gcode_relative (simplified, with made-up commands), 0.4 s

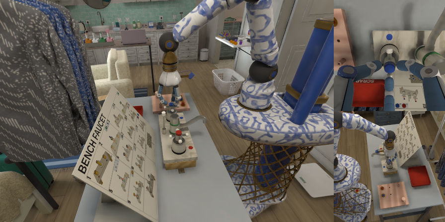R 471 85 156, 0 0 -100, 37 93 0, 31, tips 0 -24 147, 20 12 146, -21 12 147. Base. Camera 446 729 536, 6 -83 -56, -100 -4 -4

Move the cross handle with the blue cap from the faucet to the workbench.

G91 G1 X0.5 Y0.3 Z-6.3 A0.0 B0.0 C0.0 S19.4
M100 (thumb) 0.0 7.7 0.0
M100 (index) -5.9 -3.8 0.7
M100 (middle) 5.1 -3.2 0.4
